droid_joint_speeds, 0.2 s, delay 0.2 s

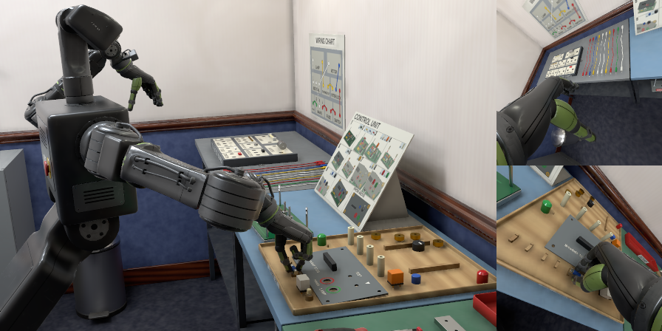R joints 71 68 -94 130 33 -74 88, 412 -274 25, -1 -1 -100, 96 -26 -1, 1, tips 15 35 124, 16 57 126, 7 44 74, -10 40 66, -21 39 60. L joints 108 104 -65 117 86 -99 29, 299 501 321, 0 0 -100, -94 -35 1, 96, tips 15 12 123, 21 -106 124, 4 -106 125, -13 -107 122, -28 -104 102. Torso joints 357. Base. Camera -176 -1339 579, 40 88 -25, 90 -42 -5

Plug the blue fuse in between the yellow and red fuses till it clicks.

[0.00, 0.00, 0.00, 0.00, 0.00, 0.00, 0.00, 1.00, 0.002, 0.020, -0.006, 0.003, -0.011, -0.004, 0.000, 0.000, -0.012, 0.000, 0.000, -0.007, -0.001, 0.000, -0.005, 0.00, 0.00, 0.00, 0.00, 0.00, 0.00, 0.00, 0.00, 0.000, 0.000, 0.000, 0.000, 0.000, 0.000, 0.000, 0.000, 0.000, 0.000, 0.000, 0.000, 0.000, 0.000, 0.000, 0.000, 0.000, 0.000, 0.00]
